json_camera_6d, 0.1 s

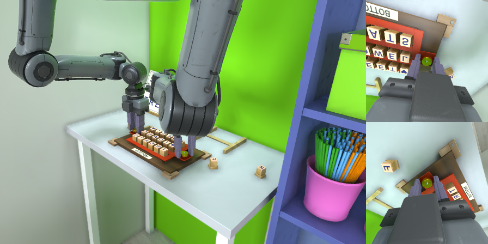R 4 96 913, -4 92 40, -94 10 -34, 35. L -175 23 1060, -4 92 40, -77 -28 57, 34. Base. Camera 495, 4 -92 -40
{"right": {"position": [0.004, 0.096, 0.913], "rotation": [0.351, 0.385, -0.854, -0.935, 0.105, -0.338], "gripper": 0.035}, "left": {"position": [-0.175, 0.023, 1.060], "rotation": [-0.632, 0.288, -0.719, -0.774, -0.281, 0.567], "gripper": 0.034}, "base": [0.000, 0.000, 0.000]}

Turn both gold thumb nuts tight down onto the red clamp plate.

{"right": {"position": [0.004, 0.096, 0.913], "rotation": [0.368, 0.383, -0.848, -0.929, 0.111, -0.353], "gripper": 0.035}, "left": {"position": [-0.175, 0.023, 1.060], "rotation": [-0.618, 0.293, -0.730, -0.786, -0.276, 0.554], "gripper": 0.034}, "base": [0.000, 0.000, 0.000]}
